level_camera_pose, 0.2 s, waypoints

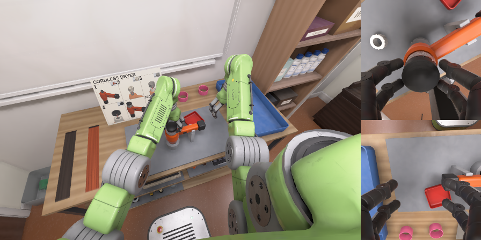R 207 563 468, 0 100 0, -95 0 -30, 69, tips 18 -43 147, 18 42 147, -18 42 147, -18 -43 147. L -45 616 415, 0 100 0, 97 0 -26, 53, tips 19 34 147, 18 -34 146, -18 -35 146, -18 35 146. Base. Head -17 53. Camera 819, 0 80 59, 100 0 0
R552641367500600500405500470069t500500500i500500500m500500500r500500500 L489654354500600500597500474053t500500500i500500500m500500500r500500500 B500500500 E500500

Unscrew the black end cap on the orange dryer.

R552641367500600500405500470070i500501499m500501499r500499499 L489654354501600500597499475049t500497500i500503500m500503500r500498500 B500500501 E503499
